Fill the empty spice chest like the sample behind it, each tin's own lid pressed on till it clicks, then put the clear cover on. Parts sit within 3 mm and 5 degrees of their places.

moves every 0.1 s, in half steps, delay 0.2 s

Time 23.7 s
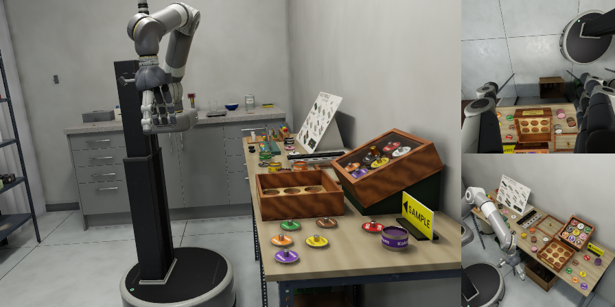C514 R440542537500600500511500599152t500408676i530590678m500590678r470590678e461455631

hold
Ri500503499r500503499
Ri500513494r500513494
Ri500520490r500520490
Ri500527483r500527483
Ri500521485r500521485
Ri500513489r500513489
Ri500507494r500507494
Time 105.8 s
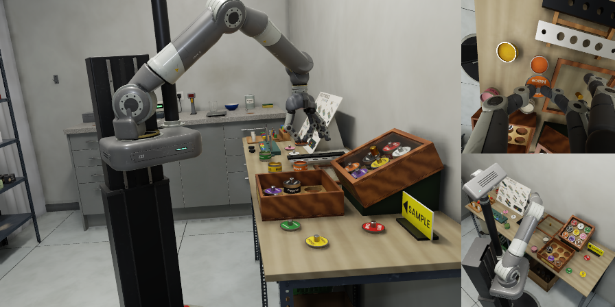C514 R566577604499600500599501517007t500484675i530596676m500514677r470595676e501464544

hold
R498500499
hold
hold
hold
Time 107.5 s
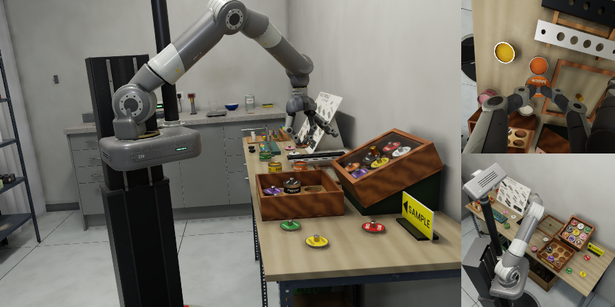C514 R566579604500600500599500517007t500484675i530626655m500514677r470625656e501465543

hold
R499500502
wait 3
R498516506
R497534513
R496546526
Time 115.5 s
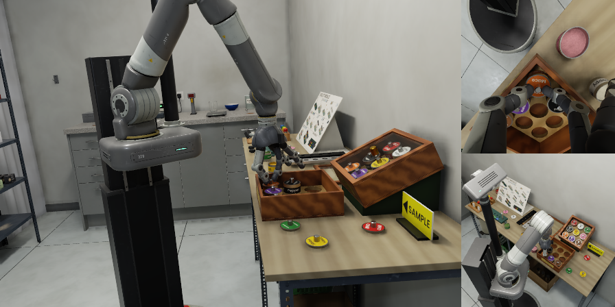C514 R528595542500600500576500565016t500479675i530626655m500518678r470626655e478447510

Ri500499501
R499496502t500502500m500497500r500500501
R500480500t500506498i500498502m500490497r500499502
R500464494t500502500i500499500m500498500r500499501
R505460473500498500500t500507498i500498501m500489497r500497502
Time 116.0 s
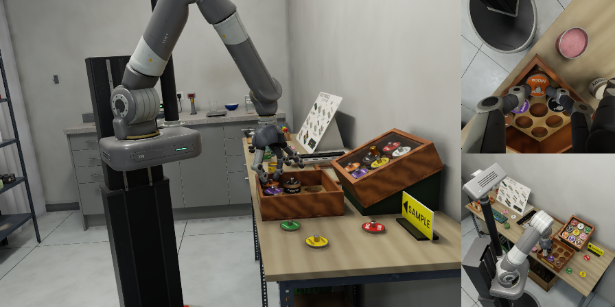C514 R528593542500600500576500565021t500476675i530625657m500521677r470626656e476446510

R512466447t500515495i500496504m500478491r500495504
R520478416500496500500t500502500i500503497m500497500r500503498
R523490398500494500500t500494502m500511504r500508493
R525498386500494500500i500505496
R524500383500494500500t500494502r500504496
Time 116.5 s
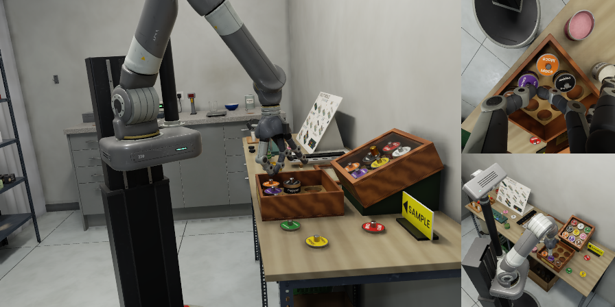C514 R531585528500600500574500567001t500484673i530621660m500509674r470619662e469443506

R526500385500494500500
R525500386499492502500e493526444
R525500386497492500500
R526500385498494499500
R526500388498494499500
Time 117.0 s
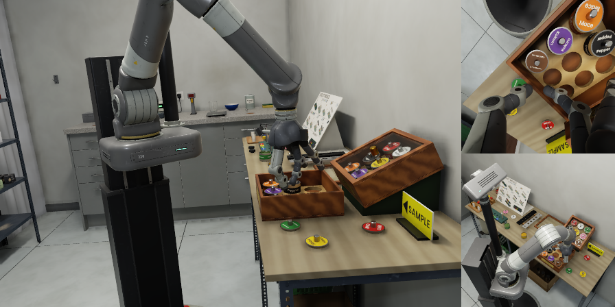C514 R537585496500600501570500572020t500477676i530625657m500520678r470625657e466448491

R525500389500494500500
R523500398499494502500
R519502408497496500500
R518504428498496499500
R512508444
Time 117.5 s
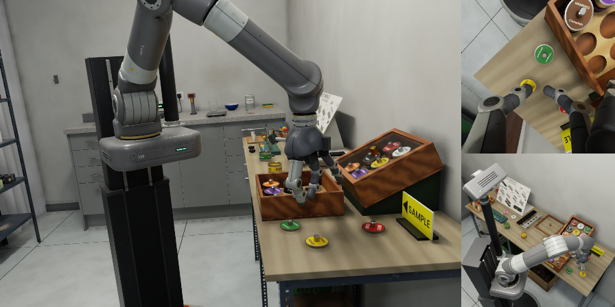C514 R544585466499600501565500576020t500477676i530625657m500520678r470625657e465457478

R508516467
R502520489
R502514501
hold
R500500500
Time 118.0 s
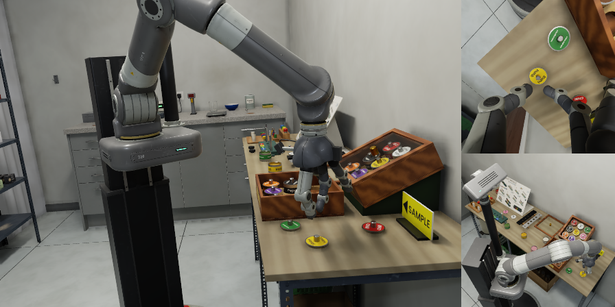C514 R546589456500600501564500577020t500477676i530625657m500520678r470625657e467463472

hold
hold
R500518500
R500538500
R498554499
R498558499
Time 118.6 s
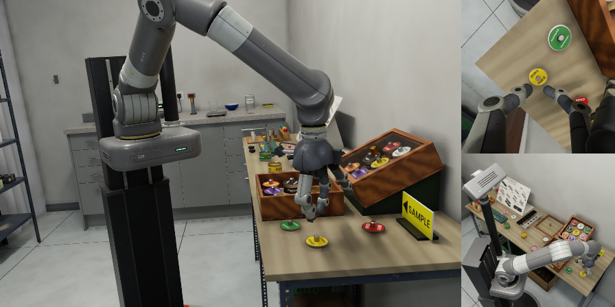C514 R546592456500600500564500577020t500477676i530625657m500520678r470625656e468464472

R500548500
R501534498498500499500
R500524500
R499518502
hold
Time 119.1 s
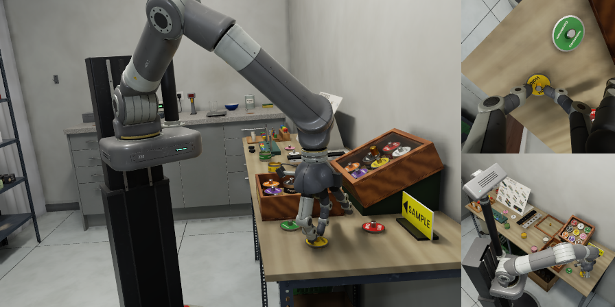C514 R546605456500600500564500577020t500477676i530625657m500520678r470625656e472471469

hold
hold
R500502500t500504500m500496500
R500500500
R500498500m500496500
Rt500504500m500501500
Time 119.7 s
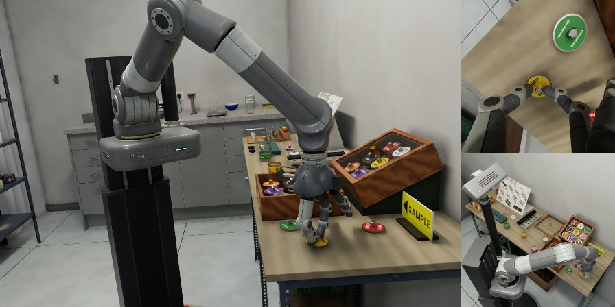C514 R546606456500600500564500577017t500478676i530625657m500519678r470625656e473471469

Rt500504500
Rt500504500
Rt500504500
Rt500504500
Rt500504499i500499501m500493498r500499501
Rt500514494i500496504m500476490r500494505
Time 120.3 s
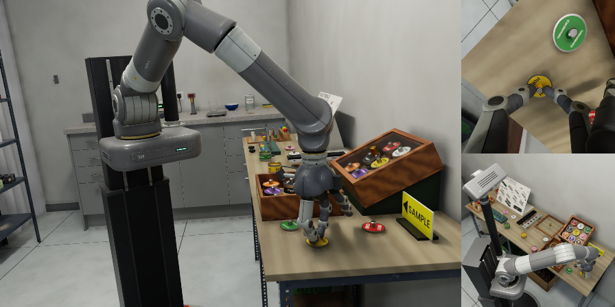C514 R546606456500600500564500577012t500484676i530625657m500520678r470625656e473471469

Rt500523487i500493506m500461479r500493506
Rt500527485i500491507m500459476r500492506
Rt500527485i500491507m500459476r500492506
Ri500494504r500492506
Ri500497502r500492505
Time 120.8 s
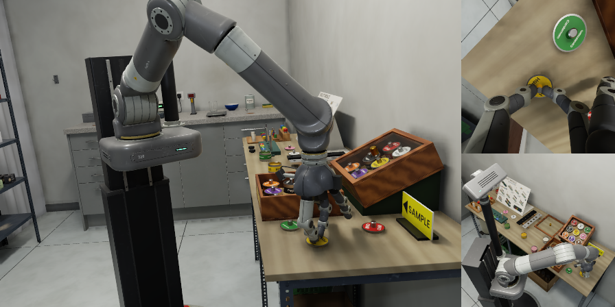C514 R546606456500600500564500577007t500487675i530616664m500517677r470618662e473471469

Rr500492505
Rr500492505
R500498500r500492505
R500484500i500502498r500492504e491494498
R499464502r500492504
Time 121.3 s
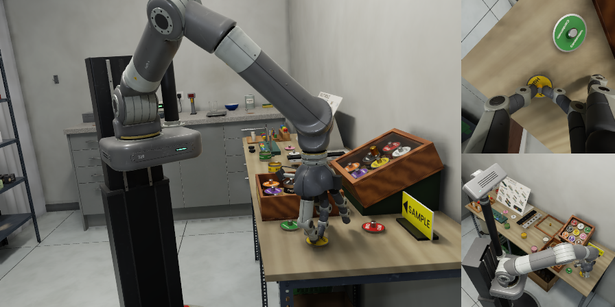C514 R546606456500600500564500577007t500487675i530605672m500517677r470606670e473471469

R498436511
R499414523
R499410550
R498418575
R498436599
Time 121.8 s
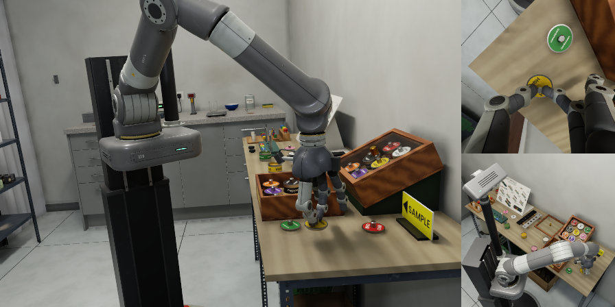C514 R546593458501600500564500577007t500487675i530602674m500517677r470596676e468464472

R498452615
R499468621
R497480622
R496490624
R497494625e514486539
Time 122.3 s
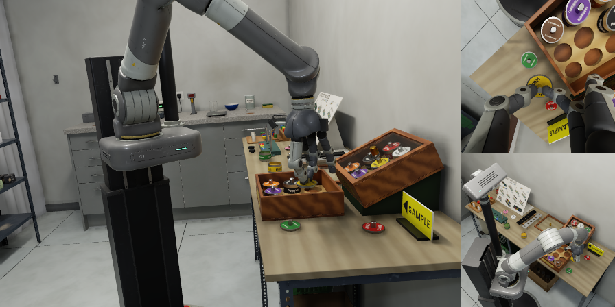C514 R546576485501600499564500577007t500487675i530602674m500517677r470596676e465450487

R497496625
R497498625
R497500625
R497500625
R496500626
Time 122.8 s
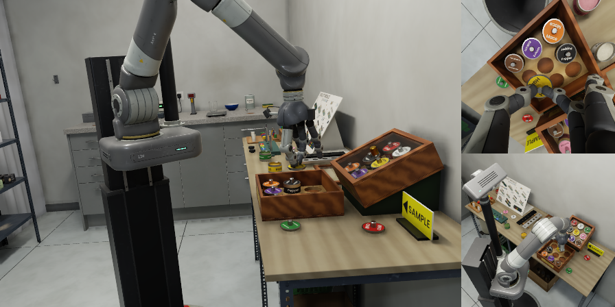C514 R545575520500600499564501577007t500487675i530602674m500517677r470596676e469445500

R497500625
R497500625
R497500625
R497498625
R496500624
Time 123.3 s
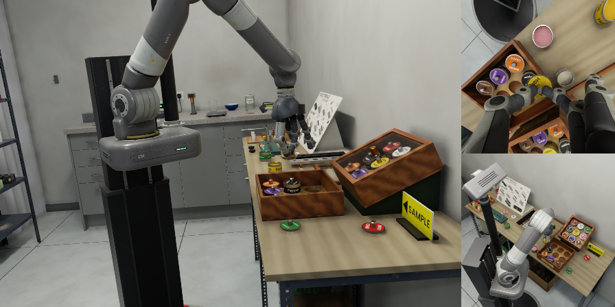C514 R545575554500600499564501577007t500487675i530602674m500517677r470596676e478446513

R496500624
R497500622e539526553
R498500615
R497500604
R496502587
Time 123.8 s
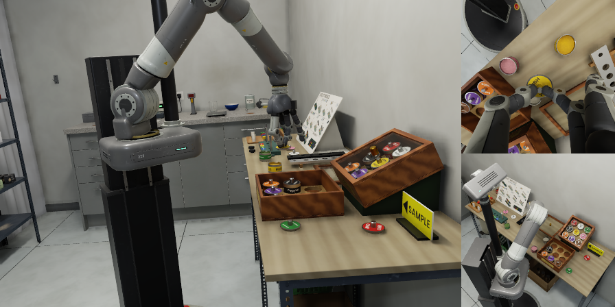C514 R544575589500600499564501577007t500487675i530602674m500517677r470596676e489451529

R498506567
R500514537
R499520513
R499516502
hold
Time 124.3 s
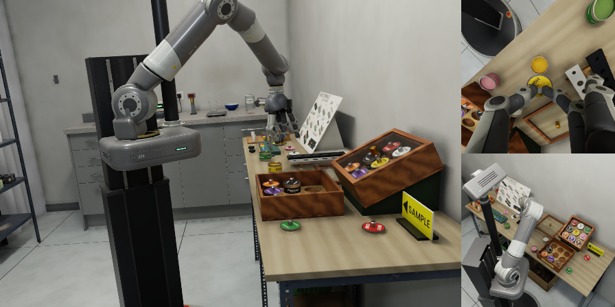C514 R544577610500600499564501577007t500487675i530602674m500517677r470596676e495457541

hold
R500500497
hold
R500500500
Ri500507496r500508496
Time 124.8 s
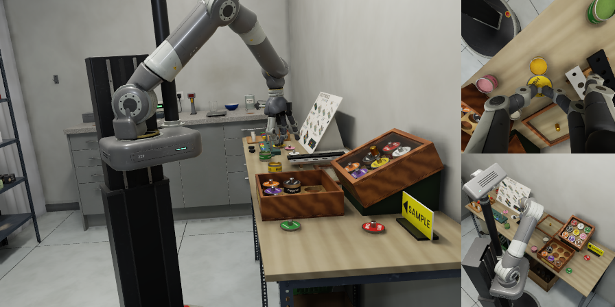C514 R544579610500600500564500577007t500487675i530602674m500517677r470596676e496458541

Rr500517490
Ri500507496r500517490
Ri500507495r500516489
Ri500507495r500514489
Ri500509493r500511491
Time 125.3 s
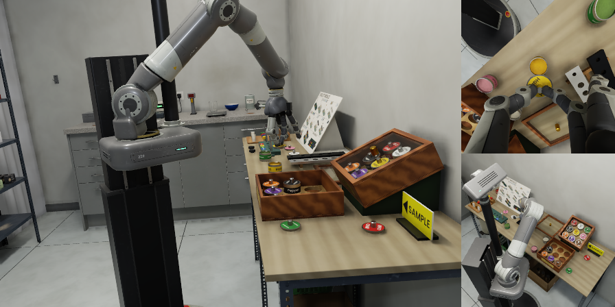C514 R544579610500600500564500577007t500487675i530607671m500517677r470610668e496458541

Ri500511491
Ri500511491r500504497
hold
hold
R495516503
